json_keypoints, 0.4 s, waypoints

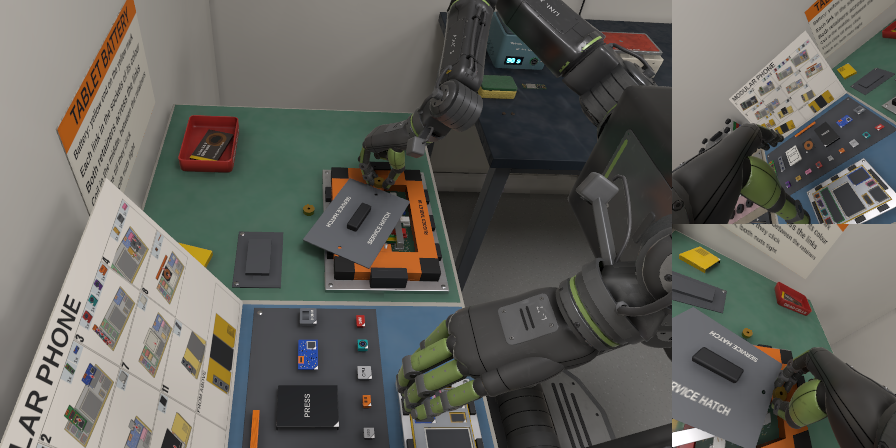R 424 -212 43, -1 1 -100, 84 -54 -2, 13, tips 16 32 124, 23 59 125, 7 60 125, -9 40 60, -21 39 55. L 409 296 248, 0 0 -100, -100 0 0, 96, tips 15 12 123, 21 -106 124, 4 -106 125, -13 -107 122, -28 -104 102. Base. Camera 575 534 710, -7 -68 -73, -100 3 7
{"right": {"points": [425.3, -213.3, 162.8, 409.8, -202.8, 43.1, 437.7, -220.7, 42.5], "thumb": [15.5, 31.6, 124.0], "index": [23.5, 59.2, 125.1], "middle": [6.7, 60.4, 125.3], "ring": [-9.4, 40.0, 59.7], "little": [-20.9, 39.5, 54.5]}, "left": {"points": [408.8, 296.7, 367.8, 350.7, 296.2, 247.9, 466.7, 296.2, 247.8], "thumb": [15.1, 12.0, 123.1], "index": [21.1, -105.7, 124.2], "middle": [4.0, -106.2, 125.3], "ring": [-12.5, -106.9, 121.5], "little": [-28.1, -104.4, 102.2]}, "base": [0.0, 0.0, 0.000]}

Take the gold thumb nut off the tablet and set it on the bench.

{"right": {"points": [424.4, -213.2, 163.6, 414.2, -214.6, 43.6, 434.2, -209.8, 43.6], "thumb": [16.4, 51.2, 117.1], "index": [22.0, 50.7, 122.1], "middle": [5.9, 50.9, 121.3], "ring": [-9.9, 41.3, 57.0], "little": [-21.0, 40.5, 51.6]}, "left": {"points": [408.7, 295.9, 367.9, 350.8, 295.6, 247.9, 466.8, 295.5, 248.0]}, "base": [0.1, -0.1, 0.000]}
